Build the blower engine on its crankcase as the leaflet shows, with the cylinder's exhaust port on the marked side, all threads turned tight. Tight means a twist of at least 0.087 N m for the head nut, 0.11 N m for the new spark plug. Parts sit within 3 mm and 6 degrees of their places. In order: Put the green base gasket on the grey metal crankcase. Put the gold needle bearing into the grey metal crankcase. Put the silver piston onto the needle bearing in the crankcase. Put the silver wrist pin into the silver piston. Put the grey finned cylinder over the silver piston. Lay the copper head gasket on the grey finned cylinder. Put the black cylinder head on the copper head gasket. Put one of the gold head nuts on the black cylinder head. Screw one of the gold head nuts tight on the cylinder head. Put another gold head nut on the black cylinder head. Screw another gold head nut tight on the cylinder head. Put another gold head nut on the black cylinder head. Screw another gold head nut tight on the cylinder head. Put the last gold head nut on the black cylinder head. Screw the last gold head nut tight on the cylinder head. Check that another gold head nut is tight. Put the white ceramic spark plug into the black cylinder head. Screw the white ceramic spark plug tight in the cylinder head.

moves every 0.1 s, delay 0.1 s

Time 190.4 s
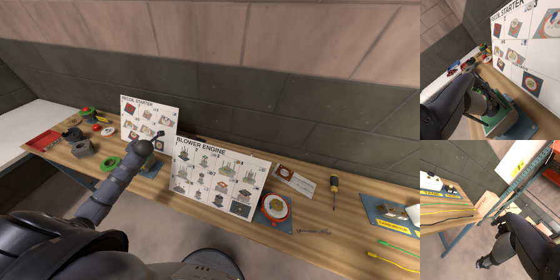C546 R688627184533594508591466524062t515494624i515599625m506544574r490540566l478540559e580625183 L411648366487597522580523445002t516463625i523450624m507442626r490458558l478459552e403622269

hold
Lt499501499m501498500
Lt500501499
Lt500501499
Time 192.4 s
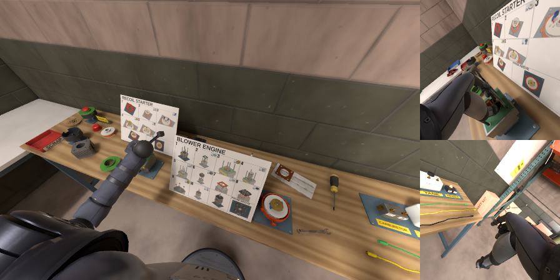C546 R688627184533594508591466524062t515494624i515599625m506544574r490540566l478540559e580625183 L410648365487597522581523445016t513474624i523450624m506434626r490458558l478459552e403622268

Lm499500500
hold
hold
Lm499500500
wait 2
L500499501498500500500
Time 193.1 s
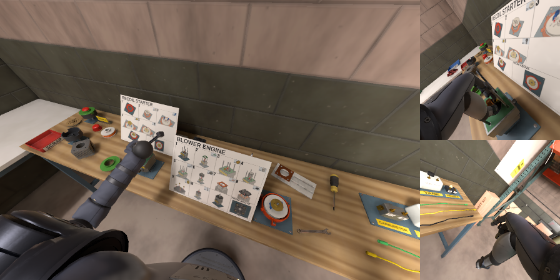C546 R688627184533594508591466524062t515494624i515599625m506544574r490540566l478540559e580625183 L410648365487597522581523445016t513474624i523450624m504434626r490458558l478459552e403622268

L500498502496501500500
L501497503494501499500
L501497503493501499500
L501496503492501499500
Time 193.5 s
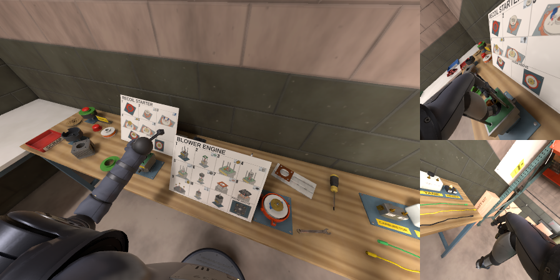C546 R688627184533594508591466524062t515494624i515599625m506544574r490540566l478540559e580625183 L411647366488598515580519443016t513474624i523450624m504434626r490458558l478459552e403621271

L501496503492502499500e498494514
L501497502494502499500
L500498501496501499500
hold
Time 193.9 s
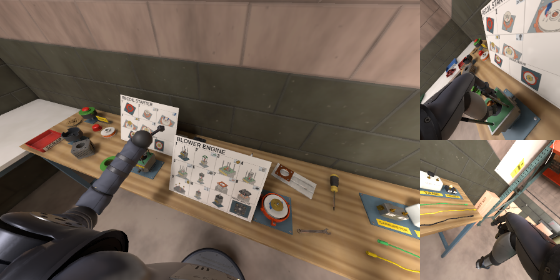C546 R688627184533594509591466524062t515494624i515599625m506544574r490540566l478540559e580625183 L411646366490599506579512440016t513474624i523450624m504434626r490458558l478459552e403619276

L499500500499500500500
L500500500
hold
hold
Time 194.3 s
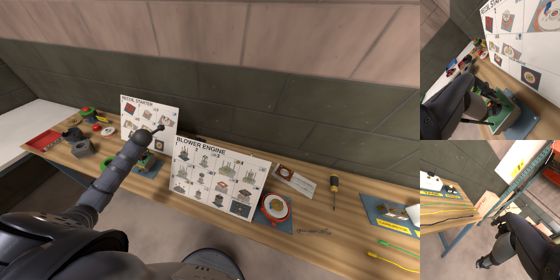C546 R688627184533594508591466524062t515494624i515599625m506544574r490540566l478540559e580625183 L411645366490599504579511440016t513474624i523450624m504434626r490458558l478459552e403619277

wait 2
Lt500496500i500498500
hold
Lt500496500
Lt500496500i500498501
hold
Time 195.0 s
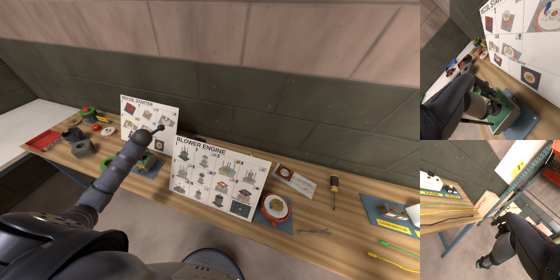C546 R688627184533594508591466524062t515494624i515599625m506544574r490540566l478540559e580625183 L411646366490599504579511440013t513470624i523449624m504434626r490458558l478459552e403619277

hold
Li500498501
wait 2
L500501500i500498501
L500503501501499500500
L500505501501498501500
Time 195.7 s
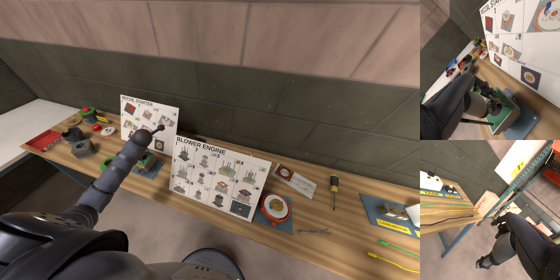C546 R688627184533594508591466524062t515494624i515599625m506544574r490540566l478540559e580625183 L411646366490599504579511440012t513467624i523445626m504434626r490458558l478459552e403619277

L500506501501498501500i500498501
L500506501501498500500i500498500
L500505500501499500500t501500499
L499504500i499498500
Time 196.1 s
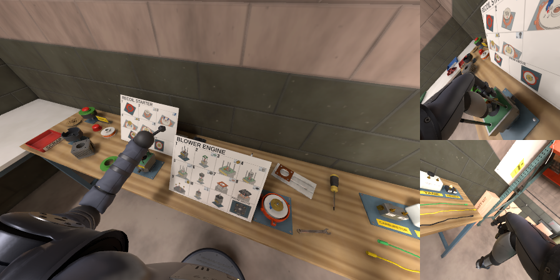C546 R688627184533594508591466524062t515494624i515599625m506544574r490540566l478540559e580625183 L411648367489599506581512442014t513467625i523442627m504434626r490458558l478459552e404620277

L499504501t501500499
L500504501t501500500
L500504501i499498500
L500504501t501499501m500500499
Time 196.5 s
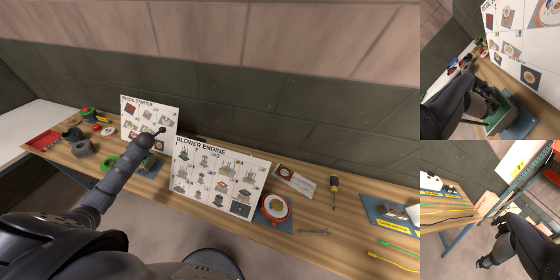C546 R688627184533594509591466524062t515494624i515599625m506544574r490540566l478540559e580625183 L411650367489599506581513442015t514467624i522440627m504434626r490458558l478459552e405620276

Lm500499499
Li499498500
Lm500499500
Lt500501501
Li500498500m500502500
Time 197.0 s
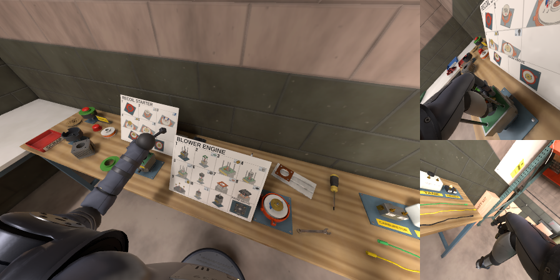C546 R688627184533594509591466524062t515494624i515599625m506544574r490540566l478540559e580625183 L411650367489599506581513442016t515466624i521438627m504433625r490458558l478459552e405621276

hold
hold
Lt500502500i500498500m500499501
Lt500501499
hold
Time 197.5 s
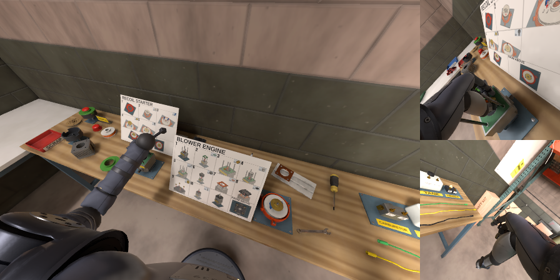C546 R688627184533594509591466524062t515494624i515599625m506544574r490540566l478540559e580625183 L411650367489599507581513442016t515467625i521437627m504435625r490458558l478459552e405621276

Lt500501499m501499500
L499501501
L499501501501500499500
Lt501501500i500499500m500500499
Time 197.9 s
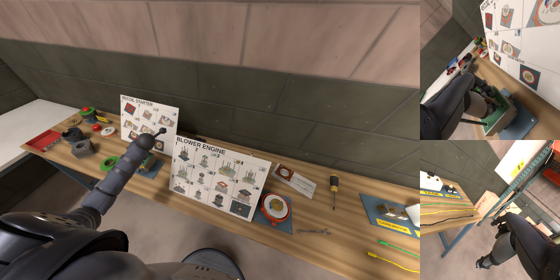C546 R688627184533594509591466524062t515494624i515599625m506544574r490540566l478540559e580625183 L411651367489599507581513442017t515468624i521437627m504433626r490458558l478459552e405621276

L499502501t501500501
L499502501500499500500t502498501
Lt502499501
hold
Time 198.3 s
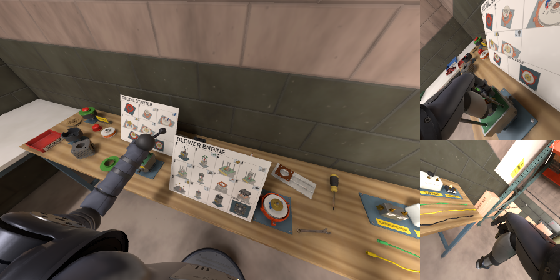C546 R688627184533594509591466524062t515494624i515599625m506544574r490540566l478540559e580625183 L411651367489599508581514443016t514467624i521437627m504433625r490458558l478459552e405621276

L499501501500500500500
Lt501502500
Lt501503500
hold
Lt502503500
hold
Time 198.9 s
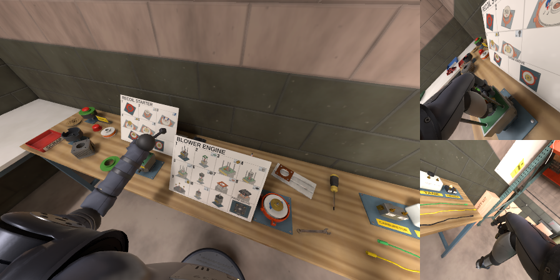C546 R688627184533594509591466524062t515494624i515599625m506544574r490540566l478540559e580625183 L411651367489599509581514443016t515467624i521437627m504433625r490458558l478459552e405621276

L499501500499500499500
L499501500499500498500
L499501500499500497500t502501501
L499501501499500497500
L499501501499499497500t502500501
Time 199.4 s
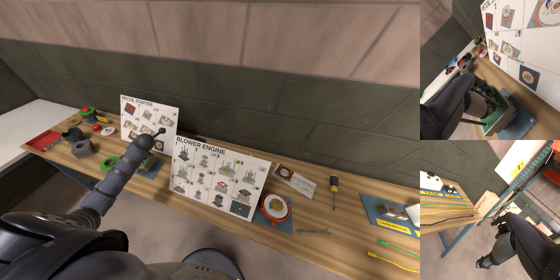C546 R688627184533594509591466524062t515494624i515599625m506544574r490540566l478540559e580625183 L411651367490599508581512442016t515466624i521437627m504433625r490458558l478459552e405621275

Lt502501501
Lt502502501
Lt502504501
Lt502505501
hold
Lt502504500
hold
Lt502499500m499502500
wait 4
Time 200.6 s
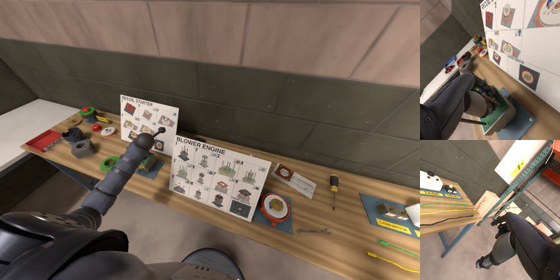C546 R688627184533594509591466524062t515494624i515599625m506544574r490540566l478540559e580625183 L411651367492599507581511443015t514465624i521436627m504435625r490458558l478459552e405621276

hold
hold
hold
hold
hold
Lt501503501m501500501
Lt501505501
Lt502505501
hold
Lm500501500
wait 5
L498501501500501499500
L498500501500501500500
Lm500499500
L498501501
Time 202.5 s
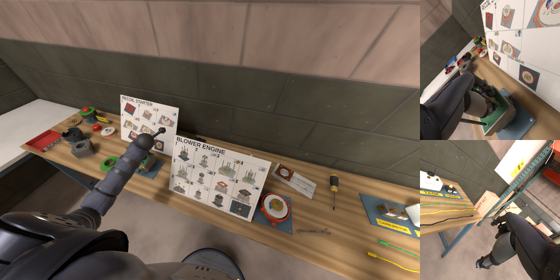C546 R688627184533594509591466524062t515494624i515599625m506544574r490540566l478540559e580625183 L411651367490599508581512443015t515466624i521437627m504436626r490458558l478459552e405621276

Lm500498500
L498501502
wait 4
Lm500502500
Lm500503499
L498501501m500503499
Lm500502499
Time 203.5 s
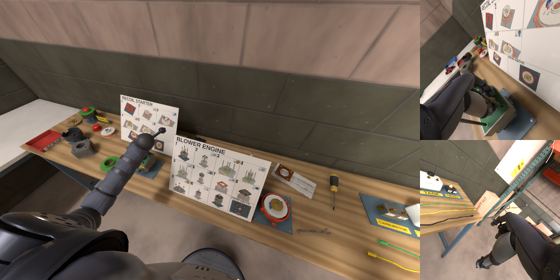C546 R688627184533594509591466524062t515494624i515599625m506544574r490540566l478540559e580625183 L411651368490599508581512443015t514467624i521437627m504436625r490458558l478459552e405621276

hold
Lm501498501
Lt502495500m500503500
hold
Lm499504499
Lt502498500m500502500
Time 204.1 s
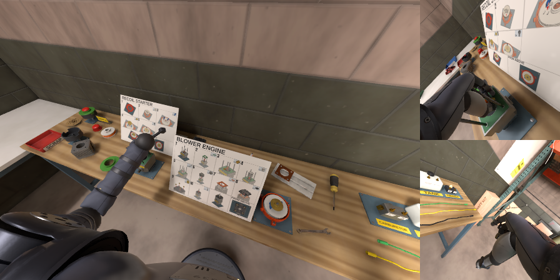C546 R688627184533594509591466524062t515494624i515599625m506544574r490540566l478540559e580625183 L411651367490599508581512442012t515465624i521437627m504439625r490458558l478459552e405621276

hold
Lt502498500
hold
hold
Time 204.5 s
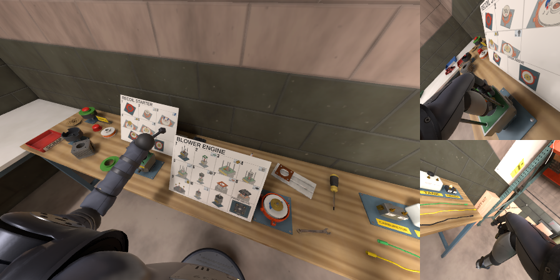C546 R688627184533594509591466524062t515494624i515599625m506544574r490540566l478540559e580625183 L411651367490599508581512442010t515464625i521436627m504440625r490458558l478459552e405621276

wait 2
L498499501500499500500
L498498501
L499497501500500501500
L499495501t501497500
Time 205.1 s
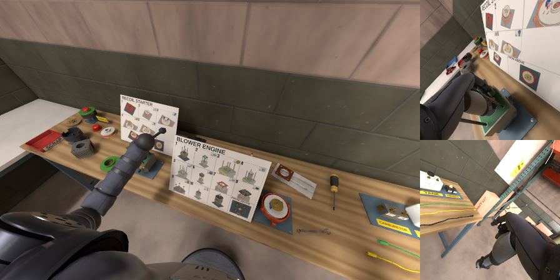C546 R688627184533594508591466524062t515494624i515599625m506544574r490540566l478540559e580625183 L411650367489599508581513442010t516464625i521437627m504440625r490458558l478459552e405621276

L500492501
L500490500t500497500
L499490500
L499490501m500501500
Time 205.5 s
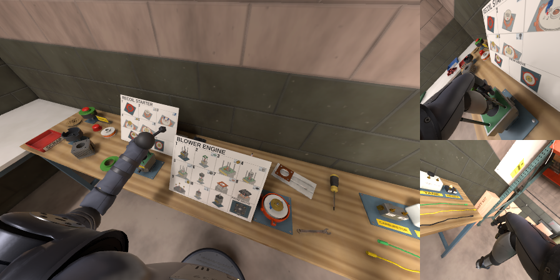C546 R688627184533594508591466524062t515494624i515599625m506544574r490540566l478540559e580625183 L411647367488599508580514442008t517461625i521436627m504440625r490458558l478459552e405621276

L499490501
L499490500t501500500i500499500m500501500
L499490499
L498490499t500499500m500501500
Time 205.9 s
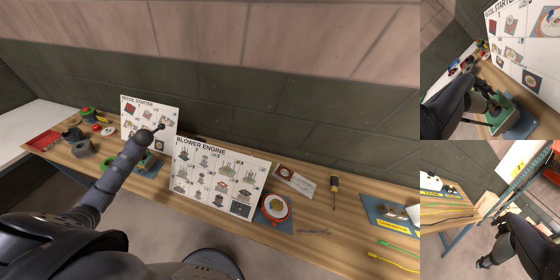C546 R688627184533594508591466524062t515494624i515599625m506544574r490540566l478540559e580625183 L411643367489599508581514442006t517461625i521436627m504442625r490458558l478459552e404620277

L498491498m500501500
L498493497
L498496498i500499500
hold
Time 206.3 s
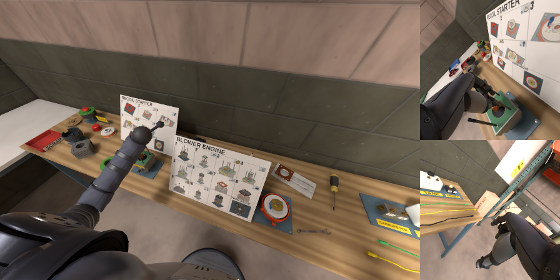C546 R688627184533594508591466524062t515494624i515599625m506544574r490540566l478540559e580625183 L411640366488599508580514442005t517460625i521437627m504443625r490458558l478459552e403619278

L499500500500500500500
hold
hold
Li500499500
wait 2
L499493499
L499484498
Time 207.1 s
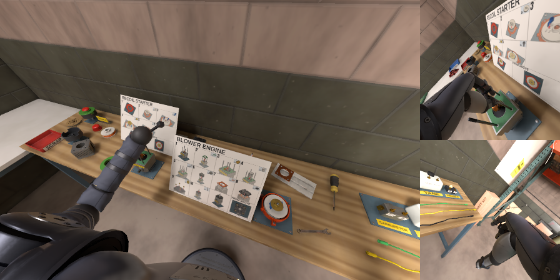C546 R688627184533594508591466524062t515494624i515599625m506544574r490540566l478540559e580625183 L411640366488599507580514442005t517460625i522438626m504443625r490458558l478459552e403619278

L500475498
L501470498
L499471499501495497500
L496476500502489495500
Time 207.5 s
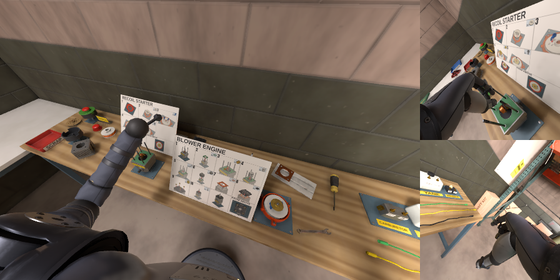C546 R688627184533594508591466524062t515494624i515599625m506544574r490540566l478540559e580625183 L411628365489599508581514443005t517460625i522436626m504443625r490458558l478459552e403617281

L495483500502488494500
L496489501502490495500
L497495500501494497500
L499498500
